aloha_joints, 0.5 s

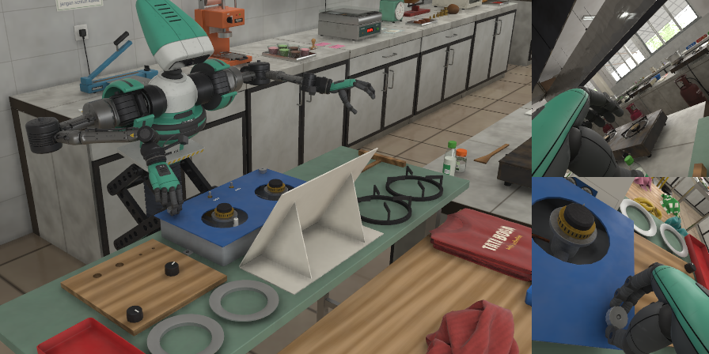R joints 125 96 -112 131 59 -72 58, 455 -363 92, 0 1 -100, 95 -31 0, 20, tips 15 29 124, 24 64 125, 6 65 125, -10 43 56, -22 42 51. L joints 120 103 -105 122 14 -48 76, 544 515 226, 64 31 -71, -63 -33 -71, 73, tips 15 -3 125, 21 -91 126, 4 -91 125, -12 -91 122, -27 -91 108. Torso joints 188. Base. Camera 1688 -1382 872, -60 70 -40, 76 65 0
[2.095, 1.805, -1.830, 2.130, 0.243, -0.831, 1.328, 0.76, 0.015, -0.003, 0.125, 0.021, -0.091, 0.126, 0.004, -0.091, 0.125, -0.012, -0.091, 0.122, -0.027, -0.091, 0.108, 2.179, 1.667, -1.949, 2.286, 1.033, -1.250, 1.016, 0.21, 0.015, 0.029, 0.124, 0.024, 0.064, 0.125, 0.006, 0.065, 0.125, -0.010, 0.043, 0.056, -0.022, 0.042, 0.051, 0.188, 0.000, 0.000, 0.000]

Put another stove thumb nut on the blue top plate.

[2.092, 1.801, -1.836, 2.128, 0.235, -0.831, 1.335, 0.76, 0.015, -0.003, 0.125, 0.021, -0.091, 0.126, 0.004, -0.091, 0.126, -0.013, -0.091, 0.122, -0.027, -0.093, 0.107, 2.149, 1.234, -1.989, 2.103, 1.133, -1.852, 2.183, 0.05, 0.017, 0.043, 0.120, 0.022, 0.057, 0.123, 0.006, 0.057, 0.123, -0.010, 0.043, 0.056, -0.021, 0.042, 0.051, 0.190, 0.000, 0.000, 0.000]
